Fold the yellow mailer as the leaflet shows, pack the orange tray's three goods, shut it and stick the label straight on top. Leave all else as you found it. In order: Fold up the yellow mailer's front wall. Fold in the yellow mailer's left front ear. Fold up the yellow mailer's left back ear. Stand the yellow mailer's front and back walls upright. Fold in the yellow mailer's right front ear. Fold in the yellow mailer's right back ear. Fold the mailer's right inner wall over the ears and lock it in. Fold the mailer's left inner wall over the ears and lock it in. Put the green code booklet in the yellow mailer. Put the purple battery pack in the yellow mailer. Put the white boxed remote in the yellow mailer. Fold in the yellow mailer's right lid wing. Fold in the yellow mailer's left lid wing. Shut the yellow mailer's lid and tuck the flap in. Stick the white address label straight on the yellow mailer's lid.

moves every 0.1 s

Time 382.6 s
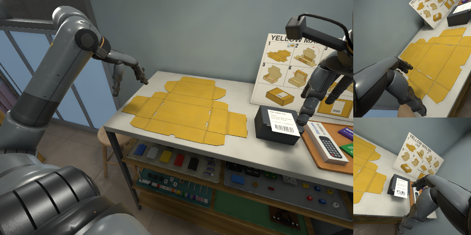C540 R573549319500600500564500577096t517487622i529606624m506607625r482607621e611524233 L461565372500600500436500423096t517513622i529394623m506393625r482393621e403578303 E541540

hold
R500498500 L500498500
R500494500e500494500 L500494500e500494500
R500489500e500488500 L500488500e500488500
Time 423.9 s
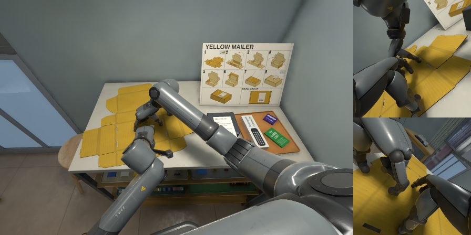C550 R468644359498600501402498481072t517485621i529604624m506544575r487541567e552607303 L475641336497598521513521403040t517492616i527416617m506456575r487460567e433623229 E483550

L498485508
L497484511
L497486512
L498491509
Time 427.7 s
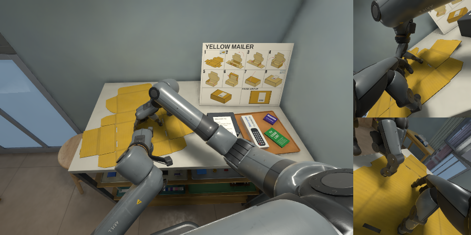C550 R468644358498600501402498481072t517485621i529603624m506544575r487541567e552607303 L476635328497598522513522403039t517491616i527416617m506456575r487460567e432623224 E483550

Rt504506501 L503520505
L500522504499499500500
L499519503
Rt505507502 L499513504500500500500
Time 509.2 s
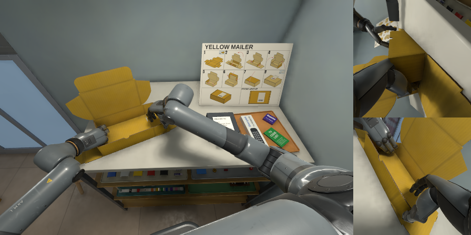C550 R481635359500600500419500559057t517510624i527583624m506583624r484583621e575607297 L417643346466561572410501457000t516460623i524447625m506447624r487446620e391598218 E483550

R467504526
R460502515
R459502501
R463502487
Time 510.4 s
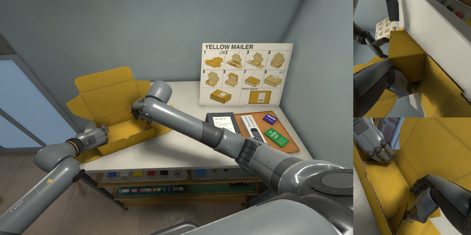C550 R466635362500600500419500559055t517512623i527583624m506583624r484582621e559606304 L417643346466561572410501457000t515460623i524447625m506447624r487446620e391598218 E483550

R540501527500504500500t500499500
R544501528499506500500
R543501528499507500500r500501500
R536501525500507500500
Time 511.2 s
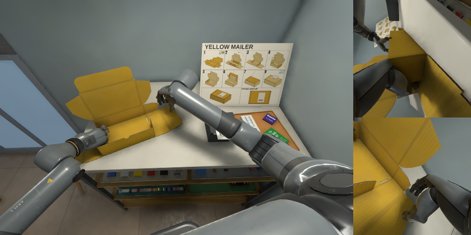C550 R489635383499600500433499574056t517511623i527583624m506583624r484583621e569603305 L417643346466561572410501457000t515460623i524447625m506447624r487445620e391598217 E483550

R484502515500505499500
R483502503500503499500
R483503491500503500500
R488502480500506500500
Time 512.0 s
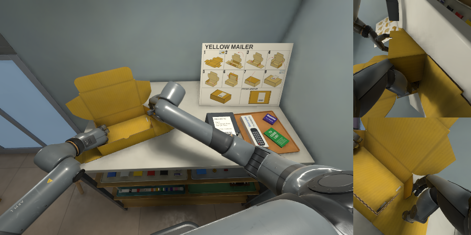C550 R480635367499600501445499583056t517511623i527584624m506583624r484583621e565609298 L417643346466561571410501457000t516460623i524446625m506447624r487445620e391598218 E483550

R495503494
Ri500498500
hold
R496502500
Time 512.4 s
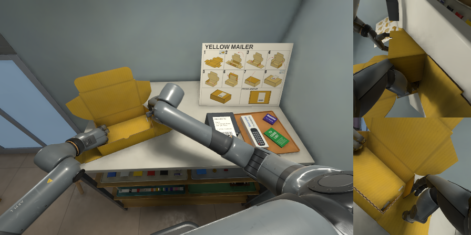C550 R480635366500600500445500583056t517511623i527583624m506583624r484583621e565609298 L417643346466561571410501457000t516460623i524446625m506447624r487445620e391598217 E483550

R485502492
R471502484i500499501
R462502490
R460501500e473494512
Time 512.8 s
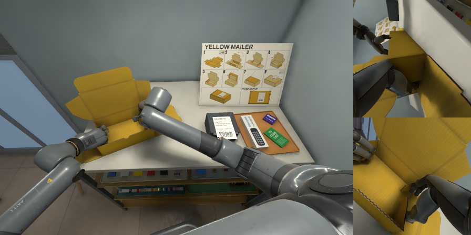C550 R468635362500600500445500583055t517510623i527582625m506583624r484583621e558610298 L416643346466561571410501457000t516460623i524446625m506447624r487446620e391598218 E483550

R467501508
R478501510
R497501504i500501499
R515502497
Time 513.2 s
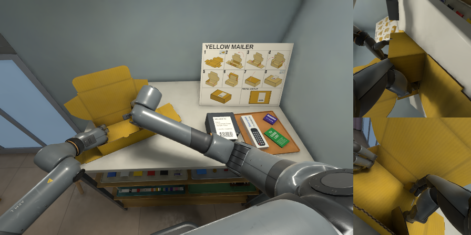C550 R463635363500600500445500583055t517511623i527582625m506582624r484583621e552608301 L417643346466561571410501456000t516460623i524446625m506447624r487446620e392598217 E483550

R529503497
R535502499500499500500
R534498506501496501500
R530495512502491502500
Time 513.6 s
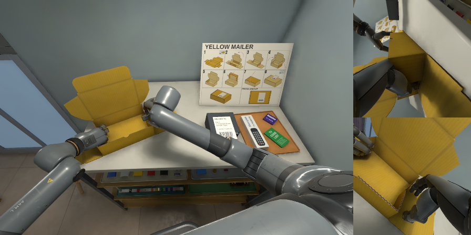C550 R477634363498600502441497580055t517511623i527583624m506583624r484583621e564610297 L416643346465561571410500456000t516460623i524446625m506447624r487446620e391598218 E483550

R524492512504487503500
R519490511504485505500
R516489510504484505500
R516489510505484505500
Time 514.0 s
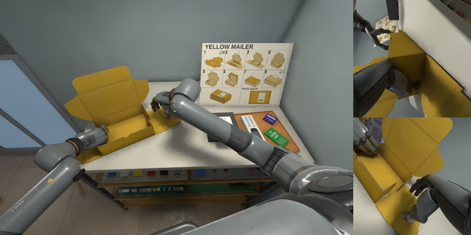C550 R486629367490599508424487564055t517511623i527583624m506583624r484583621e577606297 L416643346465561571410500456000t516460623i524446625m506447624r487446620e391598217 E483550

R515491510504484506500
R514495510503485506500
R512497511503485507500
R511498511502484508500
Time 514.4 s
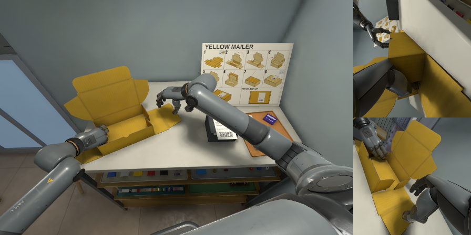C550 R492626371478597510413476543055t517511623i527583624m506583624r484583621e586601297 L416643346465561571410500456000t516460623i524446625m506447624r487446620e391598217 E483550

R511499511502484508500
R511499511502485508500
R511499510501485507500
R511500510501484507500
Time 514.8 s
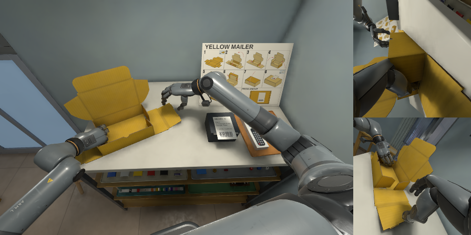C550 R497625375465593506409464520055t517511623i527583624m506583624r484583621e589597299 L416643346465561571410500456000t516460623i524446625m506447624r487446620e391598217 E483550

R510499510502484508500
R509500510502485508500
R508505509501486506500
R507511507501489504500
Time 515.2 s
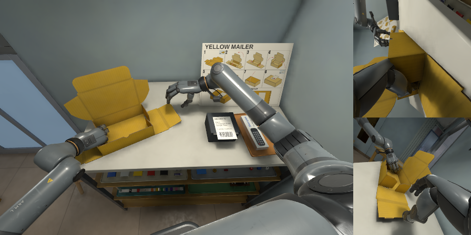C550 R502626378454589499411454499055t517511623i527583624m506583624r484583621e585596303 L416643346465561571410500456000t516460623i524446625m506447624r487446620e391598217 E483550

R504517505500493502500
R502520503500496500500
R499513502
hold
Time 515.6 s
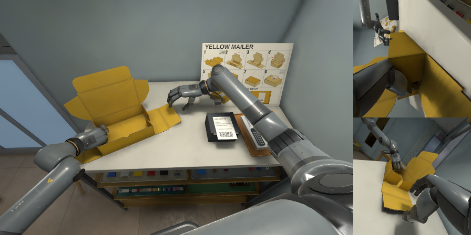C550 R503631378453588498412453494055t517511623i527583624m506583624r484583621e581597305 L416643346465561571410500456000t516460623i524446625m506447624r487446620e391598217 E483550

R499502501
R499502501
hold
hold
R501501501 L498514500 B501500501
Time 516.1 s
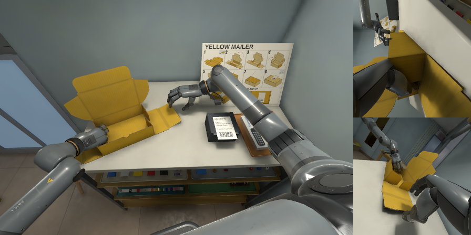C550 R503631378453588498412453494055t517511623i527583624m506583624r484583621e582597305 L416643346465561571410500456000t516460623i524446625m506447624r487446620e391598217 E483550

R504501499 L501514498 B503500505
R506502496499501500500 L503514496501502501500 B506500511
R507502493 L505514494 B509500516
R508502492500501500500 L505514493501502501500 B511500518
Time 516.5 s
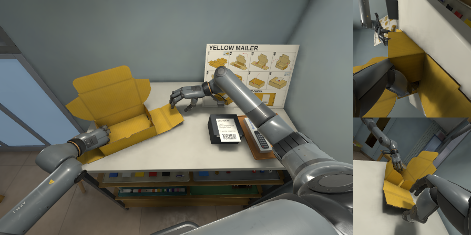C550 R506632376453588498412453495055t517511623i527583624m506583624r484583621e585597302 L419643345466561571410500457000t516460623i524446625m506447624r487446620e392599216 E483550

R509501492500502500500 L506514493501503501500 B511500517
R511501493500502500500e515499489 L507514496501503501500 B509500515
R511501495500502500500 L507513499502503501500 B506500510
R511501498499502500500 L505513501502503501500
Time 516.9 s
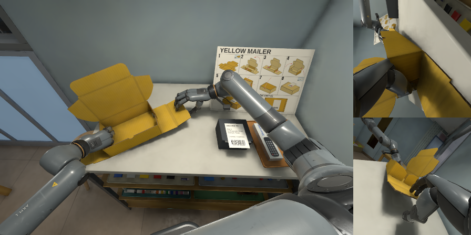C550 R511632372453588500412453498055t517511623i527583624m506583624r484583621e591598297 L424643343469561573408500460000t516461623i524446625m506447624r487446620e393599216 E483550

R510501500499502500500 L505513503
R509501501500502500500 L505513504501502501500
R506501501 L504513504
L500514502
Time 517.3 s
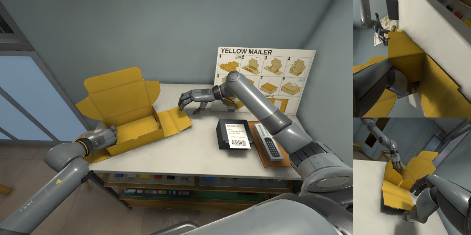C550 R516631372453588501412453500055t517511623i527583624m506583624r484583621e594598295 L427643345470562573408500462000t516461623i524447625m506447624r487446620e393600219 E483550

L498514501
L496513500
hold
hold
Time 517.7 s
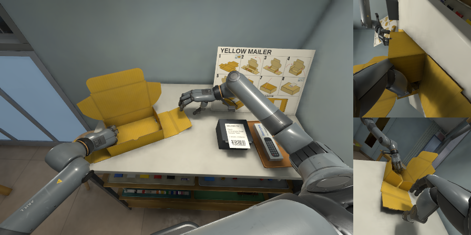C550 R516631372453588500412453500055t517511623i527583624m506583624r484583621e594597295 L427643345470562573407500462000t516460623i524447625m506447624r487446620e393600219 E483550

R494510504500499501500 L499502502500500500500
R490519505500498503500
R489521506500497503500
R490518504500497503500
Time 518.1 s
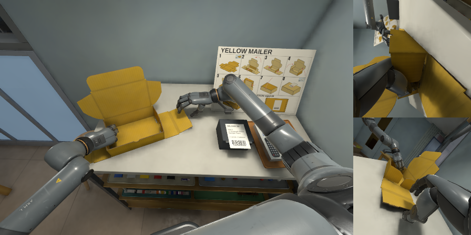C550 R513637373450586499414450498055t517511623i527583624m506583624r484583621e589600296 L428642345470562573408500462000t516460623i524446625m506447624r487446620e393600219 E483550

R489511500
R489505498
R490501497
R492498497t500497500
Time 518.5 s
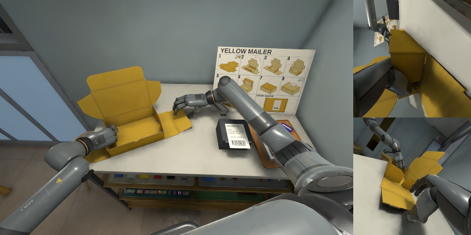C550 R508639373449586498414449496055t517512623i527583624m506583624r484583621e586601297 L427642346470561573408500462000t516460623i524447625m506447624r487446620e393600219 E483550

R493494497
R493491497
R489494496500498500500
R482499495500495500500t500501501
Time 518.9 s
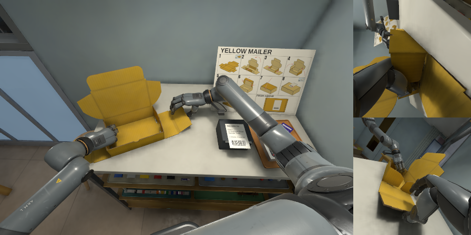C550 R505636371449586498414449495057t517509623i527583624m506583624r484583621e586601297 L427642345470561573408500462000t516460623i524447625m506447624r487446620e393600219 E483550

R475500493499493501500
R470500491499491501500
R469497490500488503500t501502500
R469493490499486505500t501502500
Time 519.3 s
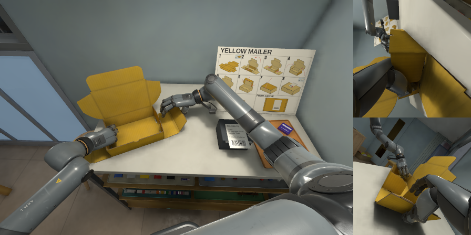C550 R493636367447584490417446484059t516507624i527583624m506583624r484583621e578601302 L427642345470561573408500462000t516460623i524446625m506447624r487446620e393600219 E483550

R472489491498486507500t501504500
R474486492498488507500t501507500
R477488492499491504500t500509500
R480491492499494501500t500507500e489495508
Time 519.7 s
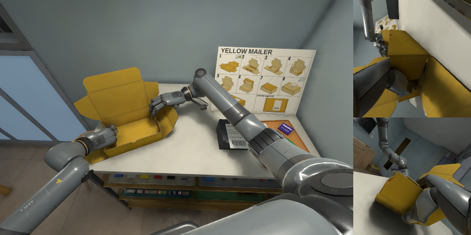C550 R483630362443580478426440471058t517508624i527583624m506583624r484583621e569600307 L427642345470561573408500462000t516460623i524445625m506448624r487446620e394600218 E483550

R482495493500497498500t500507500
R487497495502499496500
R499498500
R514497507
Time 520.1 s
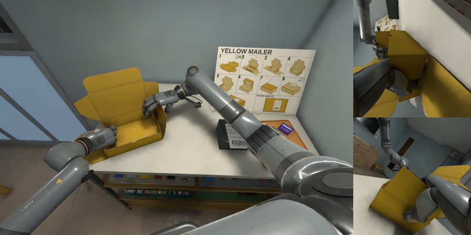C550 R478628360447582478425443467055t517511624i527583624m506583624r484583621e568598309 L427642345470561573408500462000t516460623i524445625m506448624r487446620e394600219 E483550

R526492514499502501500
R533486516499504501500
R536479515500508501500t500502500
R533475513500511501500t500501500
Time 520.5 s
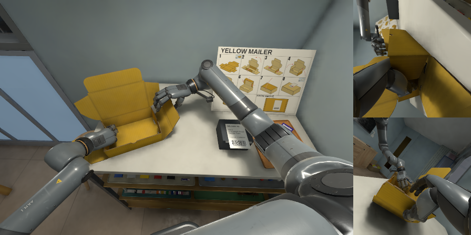C550 R491622366445581481423442473052t517514624i527583624m506583624r484583621e575597308 L427642345470561573408500462000t516460623i524445625m506448624r487446620e394600218 E483550

R526478510499509501500t500498500
R517485507499506501500t500497500e517495495 Lt504474487i498520491r500501500
R508493504t500497500
R502498501500501500500
